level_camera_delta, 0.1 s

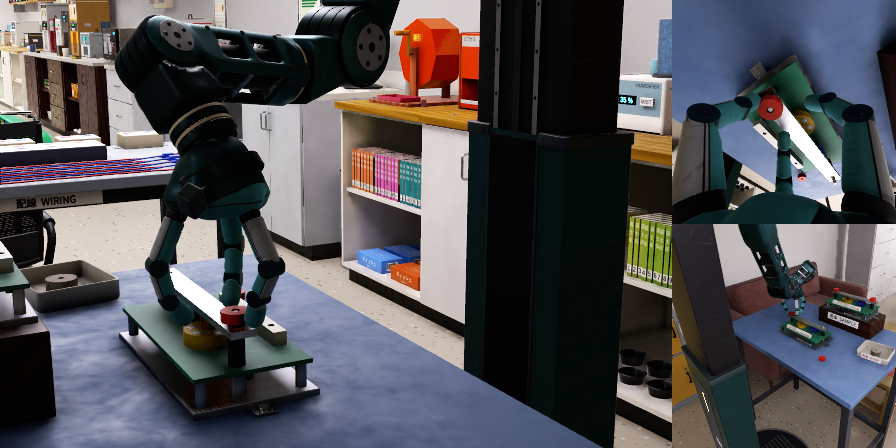R -112 268 863, 0 100 1, -80 0 60, 58, tips 0 -40 153, 31 18 152, -31 18 152. Base. Camera 1202, 0 21 98, 100 1 0

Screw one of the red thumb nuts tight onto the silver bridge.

R493499496500500500496t500505499i500500500m500500500 B500500500
